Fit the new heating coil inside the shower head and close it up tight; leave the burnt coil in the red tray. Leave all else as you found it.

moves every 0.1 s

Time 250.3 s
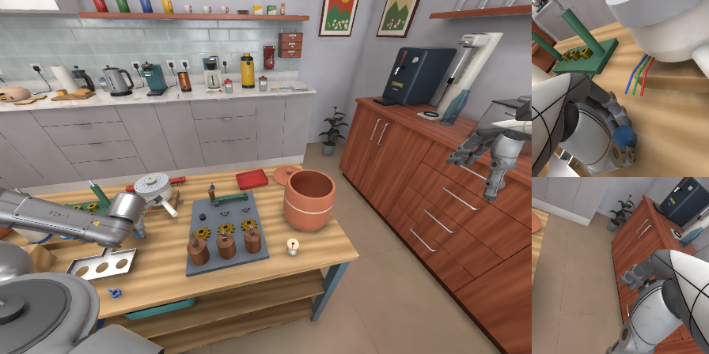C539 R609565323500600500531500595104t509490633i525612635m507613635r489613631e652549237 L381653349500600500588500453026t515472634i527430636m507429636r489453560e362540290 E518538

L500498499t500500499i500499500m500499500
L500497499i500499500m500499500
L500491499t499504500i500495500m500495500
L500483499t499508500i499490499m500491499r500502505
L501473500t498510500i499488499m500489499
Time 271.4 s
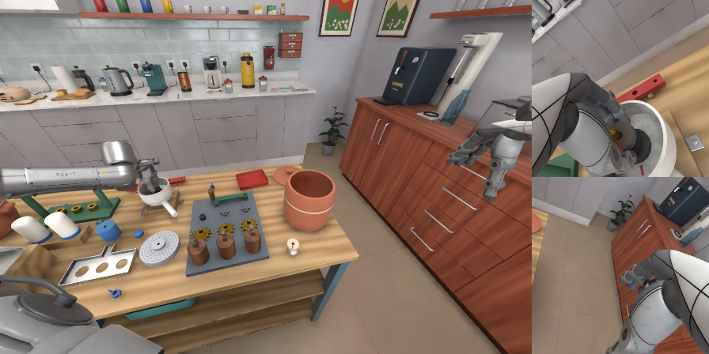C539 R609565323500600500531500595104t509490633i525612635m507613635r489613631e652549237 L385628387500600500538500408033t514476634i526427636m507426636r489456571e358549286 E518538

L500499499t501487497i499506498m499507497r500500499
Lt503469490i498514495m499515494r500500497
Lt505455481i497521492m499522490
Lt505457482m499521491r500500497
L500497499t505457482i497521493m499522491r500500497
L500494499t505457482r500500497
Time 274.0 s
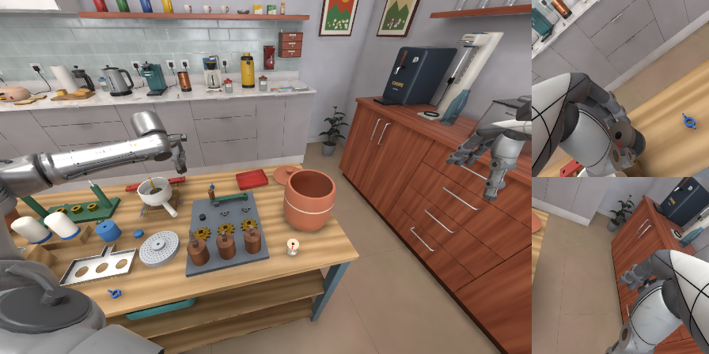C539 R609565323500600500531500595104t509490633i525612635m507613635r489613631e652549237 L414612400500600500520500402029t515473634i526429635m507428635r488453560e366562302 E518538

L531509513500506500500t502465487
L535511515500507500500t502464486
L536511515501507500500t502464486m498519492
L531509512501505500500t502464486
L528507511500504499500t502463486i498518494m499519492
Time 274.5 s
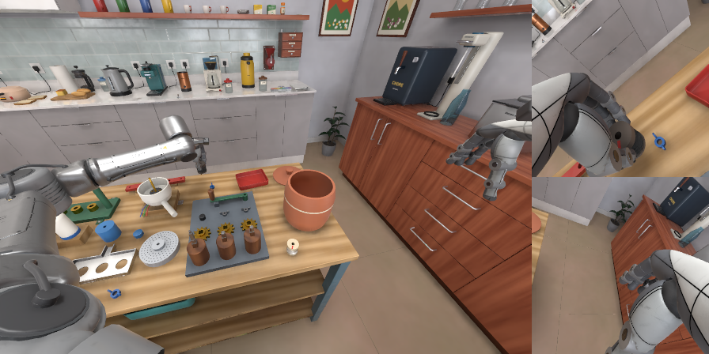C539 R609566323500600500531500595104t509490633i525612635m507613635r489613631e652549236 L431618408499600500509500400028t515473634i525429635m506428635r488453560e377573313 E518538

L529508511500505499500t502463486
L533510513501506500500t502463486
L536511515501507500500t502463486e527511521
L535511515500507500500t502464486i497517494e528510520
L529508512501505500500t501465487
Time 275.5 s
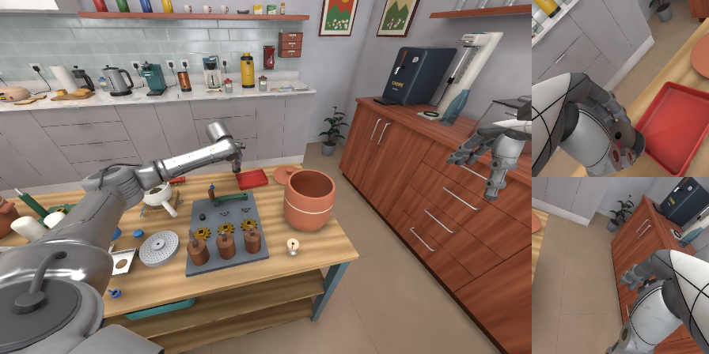C539 R609565323500600500531500595104t509490633i525612635m507613635r489613631e652549236 L467630425500600499487499401028t515473634i526430635m507428635r488453560e405585332 E518538

L540512516501507500500t502463486i497518494
L530511512501506500500t502463486
L518510507t502463486
L507510503t501463486
Lt501464486i497517494
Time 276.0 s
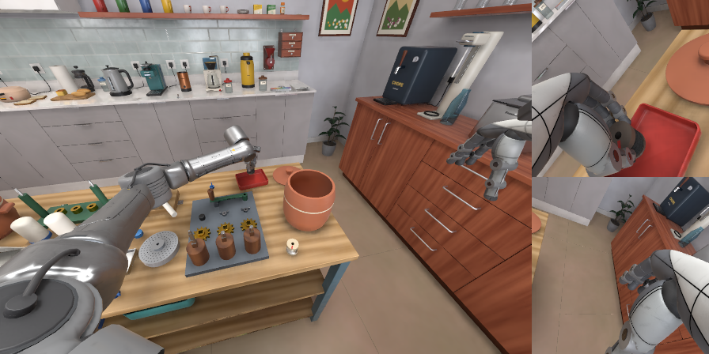C539 R608565322500600500531500595104t509490633i525612635m507613635r489613631e651549236 L481636431500600499478499402028t515473634i526430635m506428635r488453560e419588336 E518538

Lt501464486
Lt501464486
L500499499t501463486i497518494
L500502499t501463486
L500510499t501463486
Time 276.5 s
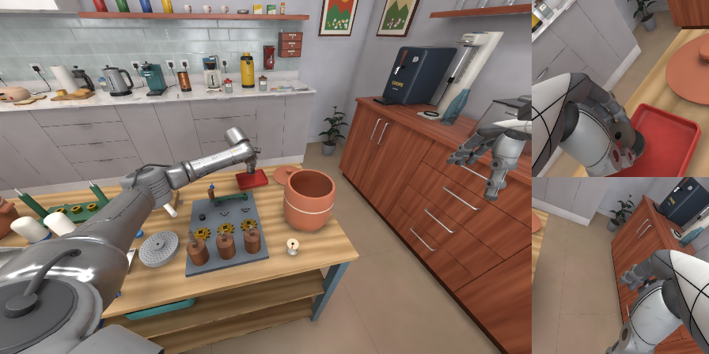C539 R609565322500600500531500595104t509490633i525612635m507613635r489613631e651549236 L481637431500600500478500402028t515473634i526429635m506428635r488453560e419589336 E518538

L499516498500501500500t501463486
L499517498t501463486
L499515499t501463486
L500511499t501463486e505504500
L500507499t500463486e504501500
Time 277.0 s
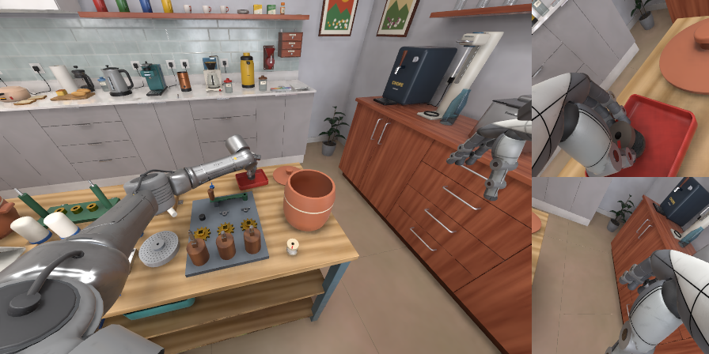C539 R609565322500600500531500595104t509490633i525612635m507613635r489613631e651549236 L481646431500600499477499403028t515473634i526429635m506428635r488453560e421592335 E518538

L499503499t500463486
Lt500463486
Lt500463486
Lt500463486
Lt499477493i498511497m500512496
L499499499t500496499i500502499m500502499
L499498499t500501500i500499500m500499500
hold
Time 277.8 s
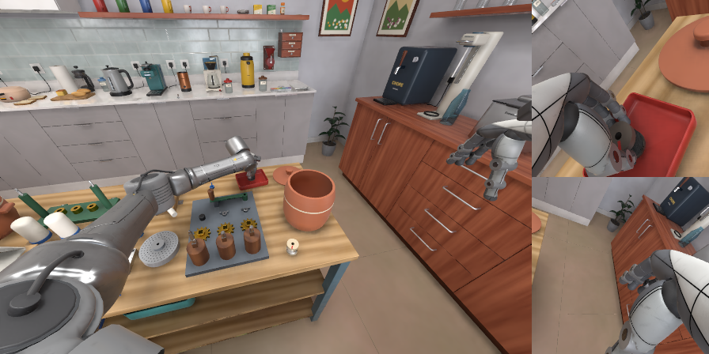C539 R609565323500600500531500595104t509490633i525612635m507613635r489613631e651549236 L481647431500600500477500403032t514476634i526428635m506426635r488453560e421592335 E518538

L500497499i500499500m500499500
Lt500500499i500499500
L499493499t500503500i500496500m500496500
L499485499t499506500i500491500m500492500r500502504
L500477498t499507500i500490500m500491499r501503507
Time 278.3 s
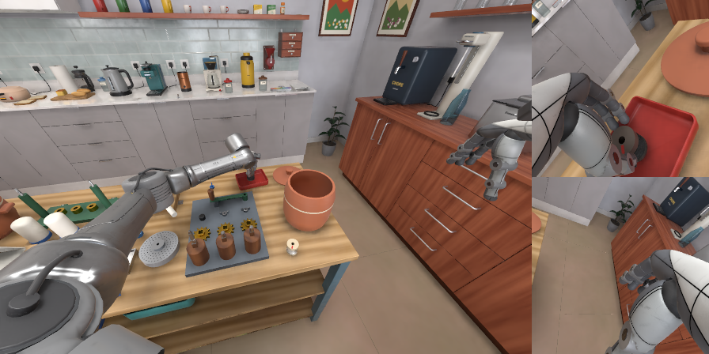C539 R609565322500600500531500595104t509490633i525612635m507613635r489613631e651549236 L481642431500600500477500403043t514479634i526421635m506420636r489454562e420591336 E518538

L502474494t499504500i500493500m500494500r501503507
L505473486500502500500m500498500r500501507
L510474474500504500500
L514473464500506500500r500500503
L516473458500507500500t500499500e484491497
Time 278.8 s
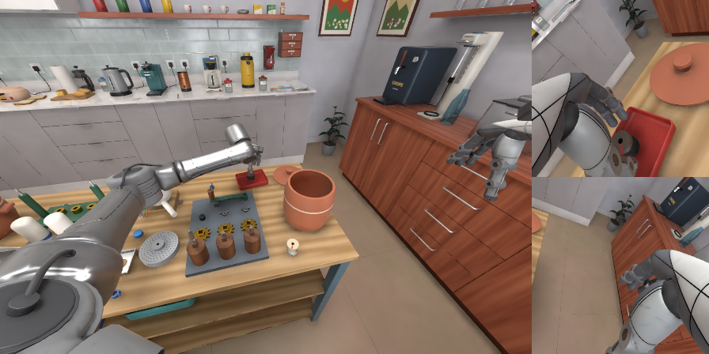C539 R609565322500600500531500595104t509490633i525612635m507613635r489613631e651549236 L487628419500600501471501404050t513482634i526417635m506416635r489456571e413587335 E518538

L516473457499507500500
L516475460499506500500
L514477465499506500500
L511481472499505500500
L510483475499504500500
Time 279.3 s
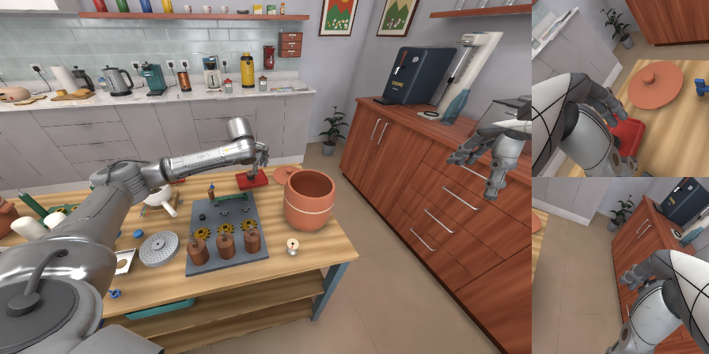C539 R609565323500600500531500595104t509490633i525612635m507613635r489613631e651549236 L494617401500600501462501408049t513482634i526417635m506416635r489456571e407583334 E518538

L511482472499504500500
L513479467499505500500
L514477464499506500500
L514478466499506500500
L511482471499505500500e504490504
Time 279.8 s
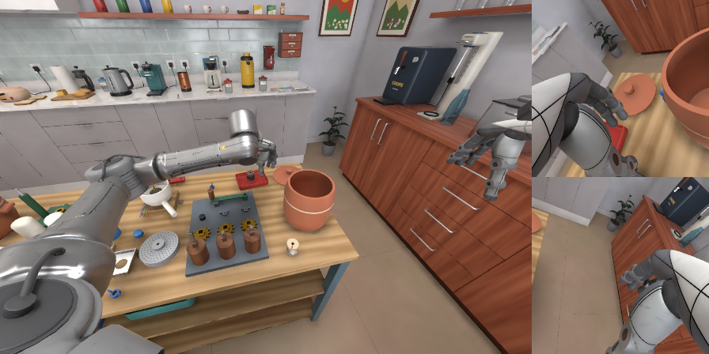C539 R609565323500600500531500595104t509490633i525612635m507613635r489613631e651549237 L501606384500600501453501412049t513482634i526417635m506416635r489456571e406579334 E518538

L510484475499504500500e504490504
L510482473499504500500
L512477469499505499500
L514472466500506500500
L513471466500505500500
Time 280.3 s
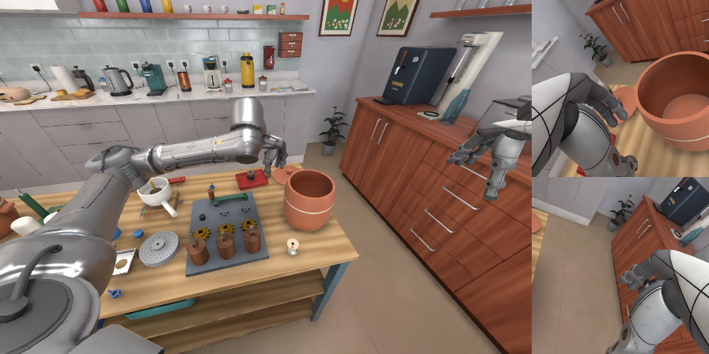C539 R609565323500600500531500595104t509490633i525612635m507613635r489613631e651549237 L508594368500600501445501416049t513482634i526417635m506416635r489456571e409573336 E518538

L511474472499504500500
L509479477499504500500
L509481476499504500500
L510485473500505500500
L512495469500505500500
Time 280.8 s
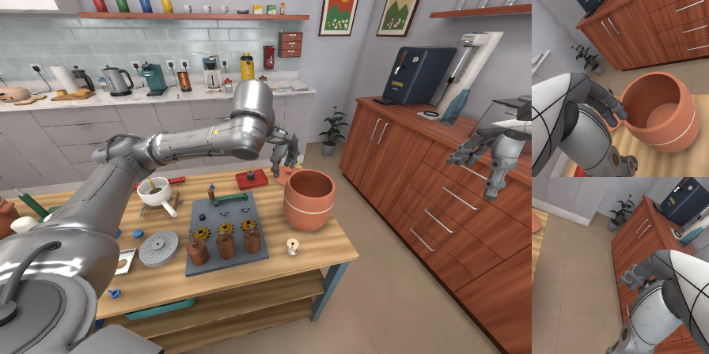C539 R609565323500600500531500595104t509490633i525612635m507613635r489613631e651549237 L514585354500600501439501421049t513482634i526417635m506416635r489456571e414567339 E518538

L513510468499505500500
L512526470499505500500
L510539472500504500500
L509544474500504500500
L508546476499504500500
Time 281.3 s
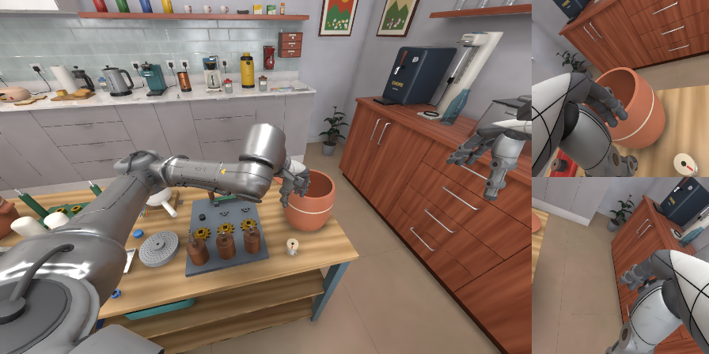C539 R609565323500600500531500595104t509490633i525612635m507613635r489613631e651549237 L520602339499600500433500426049t513482634i526417635m506416635r489456571e420578340 E518538

L507546479499504500500
L506545483500503499500
L504545487e499533488
L502544491500501500500e497529488
L500542496e495526487
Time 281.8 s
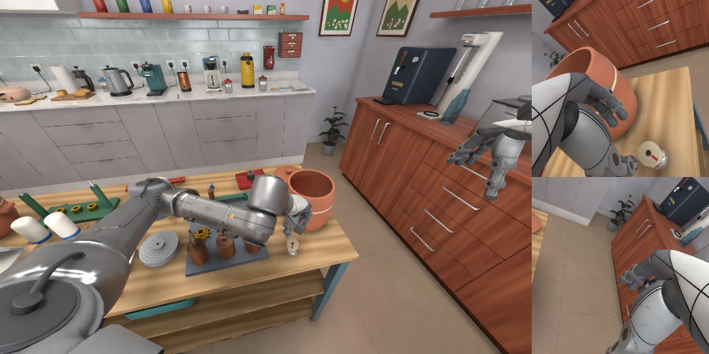C539 R609565323500600500531500595104t509490633i525612635m507613635r489613631e651549237 L523627332500600500430500429049t513482634i526417635m506416635r489456571e421596334 E518538

L499537499e493523487
L499528499e495517490
L499518499
L499507499
hold
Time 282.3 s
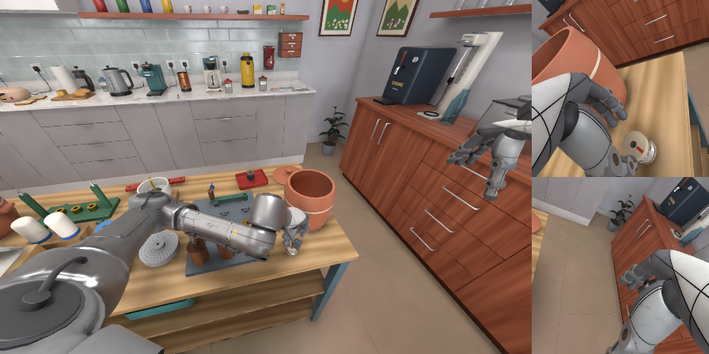C539 R609565323500600500531500595104t509490633i525612635m507613635r489613631e651549237 L523638332500600500430500429049t513482634i526417635m506416635r489456571e419604330 E518538

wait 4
L498499500
hold
hold
hold
L499508499
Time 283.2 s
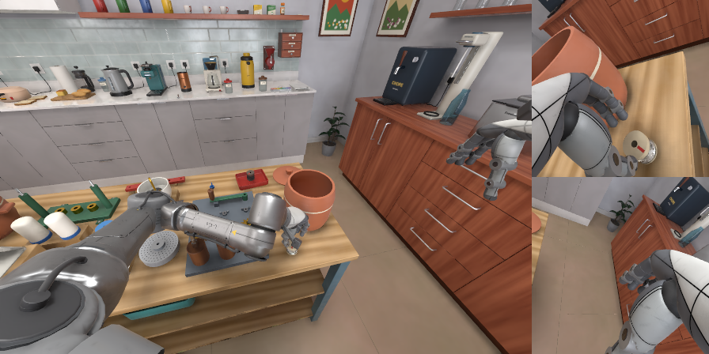C539 R609565323500600500531500595104t509490633i525612635m507613635r489613631e651549237 L523638332500600500430500429049t513482634i526417635m506416635r489456571e418604330 E518538

L499515498
L499517498
R497499501 L498499501500500500500
hold
hold
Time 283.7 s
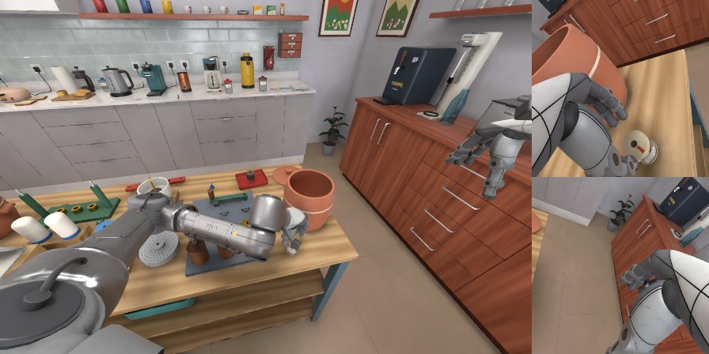C539 R608565323500600500531500595104t509490633i525612635m507613635r489613631e651549238 L523639333500600501430500429049t513482634i526417635m506416635r489456571e418605329 E518538

hold
hold
L499499500
Le500494504
Le499489506
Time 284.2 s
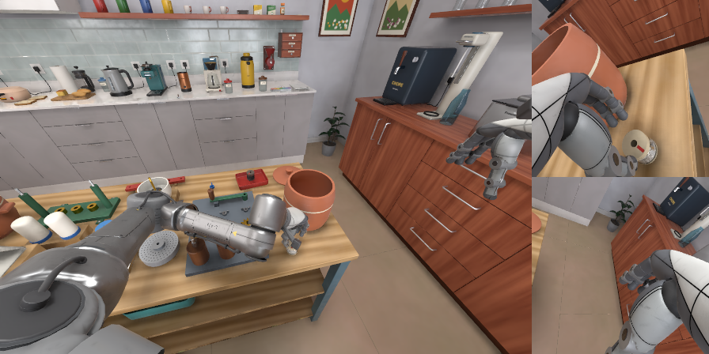C539 R608565323500600500531500595104t509490633i525612635m507613635r489613631e651549237 L523639333500600501430500429049t513482634i526417635m506416635r489456571e418603330 E518538

L499499499e499487506
Le499491504
R499499498
hold
hold
hold
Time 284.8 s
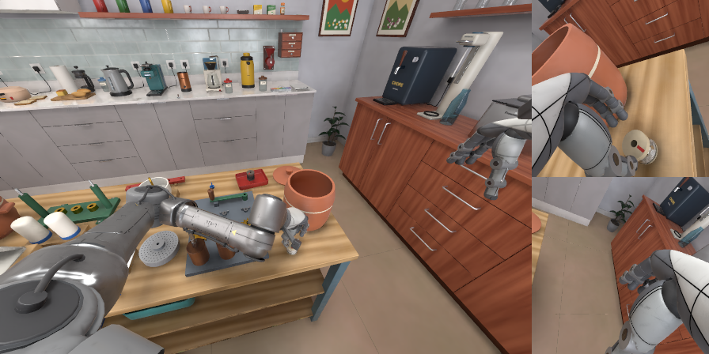C539 R609565323500600500531500595104t509490633i525612635m507613635r489613631e651549237 L523639333500600501430500429049t513482634i526417635m506416635r489456571e418600331 E518538

Le500485507
Le500469514
Le502460516
Le504459515
Le506458514
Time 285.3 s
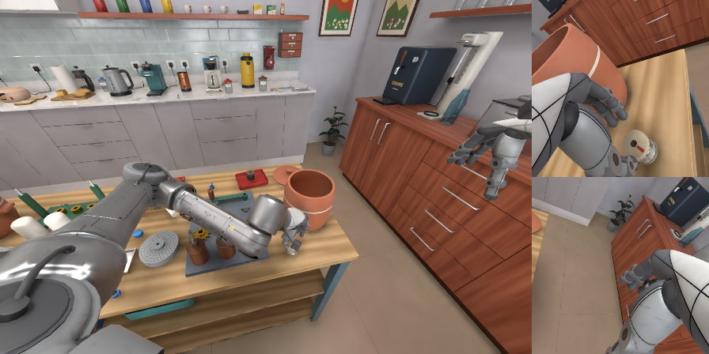C539 R609565323500600500531500595104t509490633i525612635m507613635r489613631e651549237 L523639333499600501430500429049t513482634i526417635m506416635r489456571e418585337 E518538

Le507459512
Le505470508
hold
hold
hold
hold
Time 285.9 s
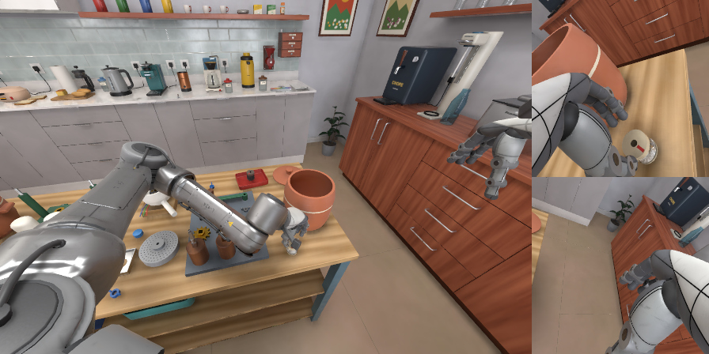C539 R609565323500600500531500595104t509490633i525612635m507613635r489613631e651549237 L523639333500600501430500429049t513482634i526417635m506416635r489456571e421573341 E518538

L499505497
L499512495
L499514496
L499512499
L499510499
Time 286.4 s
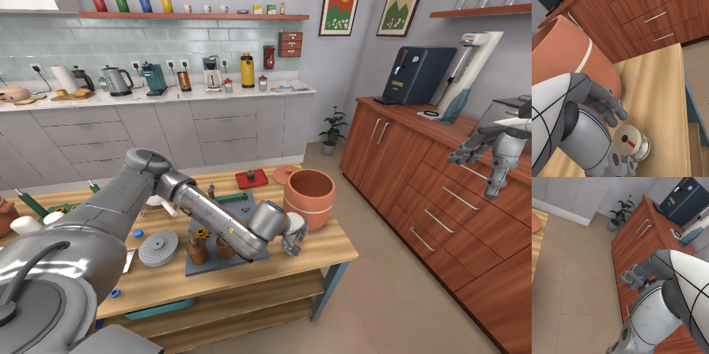C539 R609565323500600500531500595104t509490633i525612635m507613635r489613631e651549237 L523644332500600501430500429049t513482634i526417635m506416635r489456571e421577340 E518538

L499508499
hold
hold
hold
L499500499t500497500i499503500m500504500
Lt501494501i499507500m500507500
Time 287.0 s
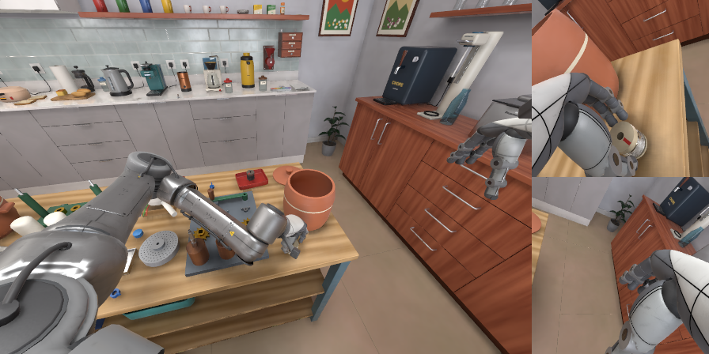C539 R609565323500600500531500595104t509490633i525612635m507613635r489613631e651549237 L523647332500600501430500429048t513481634i526417635m506417635r489456571e421579340 E518538

Lt501491501i500510500m500510500
Lt502490500i500511500m500511500
Lt501496500i500504500m500505500
Lt501492498i499503499m500503498
Lt503474492i498510497m500510495r500500498
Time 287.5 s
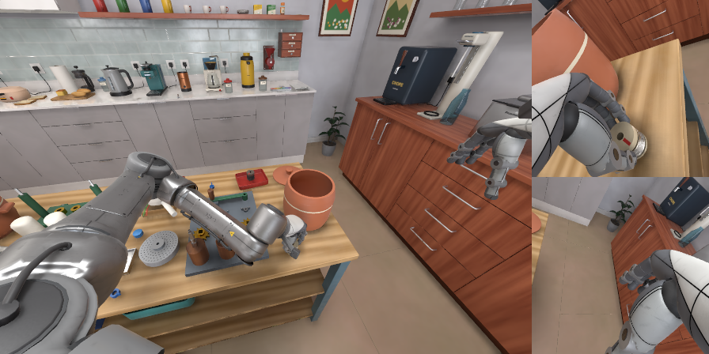C539 R609565323500600500531500595104t509490633i525612635m507613635r489613631e651549237 L523647332500600501430500429033t514475635i526426635m506426636r489456571e421579340 E518538

Lt505459483i498518494m500518491r500500497
L499493499t505456481i498522493m499522491r500500497
L499483499t505457481i497523492m499523490r500500497
L499470500499499500500t505458481r500500497e499475505
L499458500499498500500t505458481r500500497e501466506
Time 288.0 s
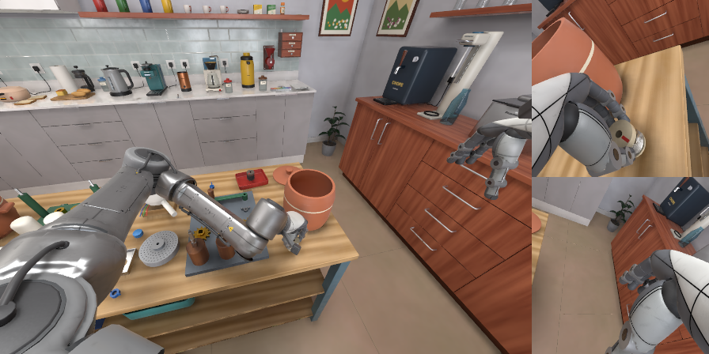C539 R609565323500600500531500595104t509490633i525612635m507613635r489613631e651549237 L523640332500600500430500428029t515471634i526427635m506426635r489456566e421574341 E518538

L499449501500497500500t505458481r500499497e502462505
L498445502500497500500t505458481r500499497e498459503
Re499500502 L493446508500496500500t505458481r500499497e493455500
L487450516500494500500t504458481r500499497e486455495
L480454524500493500500t504458481
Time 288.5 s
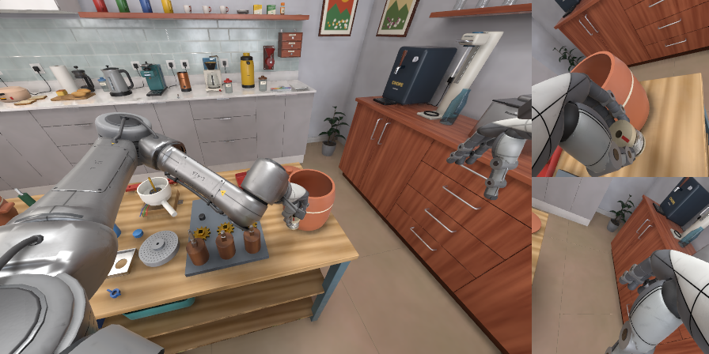C539 R608565323500600500531500595104t509490633i525612635m507613635r489613631e651548237 L520613336500600500436500423029t515471634i525427635m506426635r489455562e417552341 E518538

L475459529500492500500t504458481r500499499
L468468532500492500500t504458481r500499499
L462477534500493500500t504458481
L457486533500494500500t504458481e463488477
L454494532501494501500t504458481e463491476
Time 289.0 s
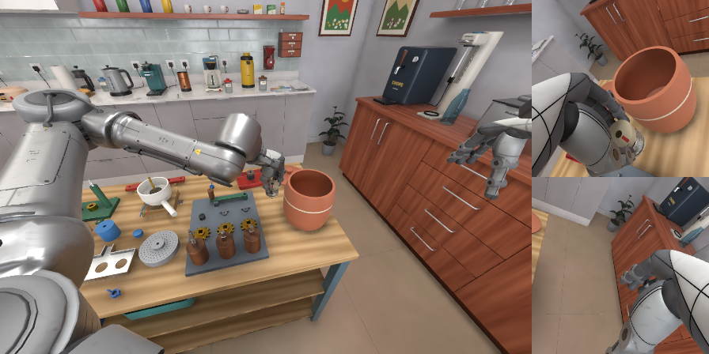C539 R609565323500600500531500595104t509490633i525612635m507613635r489613631e651548236 L502598353500600499446500416029t515471634i525427635m506426635r489454560e398539331 E518538

L452498531501495501500t504458481e465495475
L452500530500495500500t504458481e466497474
L452500528501495500500t504458481e470496474
L451500526501495500500t504458481
L449499523500496500500t504458481
